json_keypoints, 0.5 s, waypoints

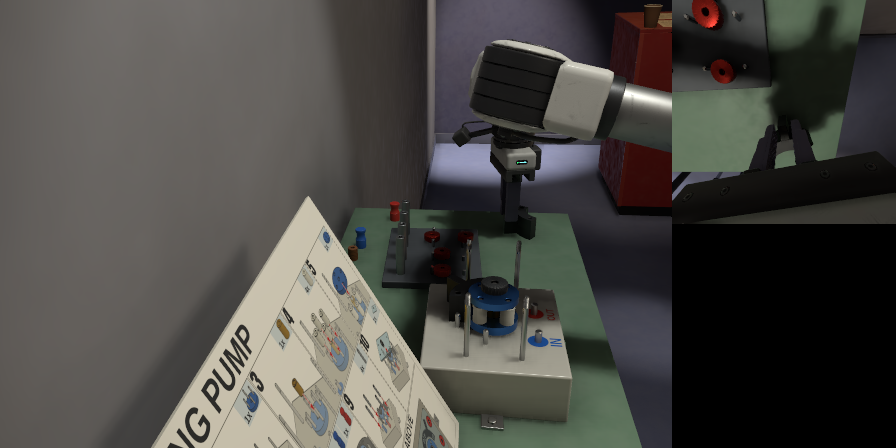R 568 -386 891, 0 1 -100, 21 -98 -1, 21. Base. Camera 645 715 1348, 19 -90 -40, -98 -18 -5
{"arm": {"points": [569.0, -387.1, 1010.5, 564.1, -366.2, 890.7, 572.8, -406.2, 890.4]}, "base": [0.0, 0.0, 0.000]}

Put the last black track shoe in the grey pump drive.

{"arm": {"points": [569.2, -386.8, 997.9, 564.4, -366.0, 878.0, 573.1, -406.0, 877.7]}, "base": [0.1, 0.0, 0.000]}
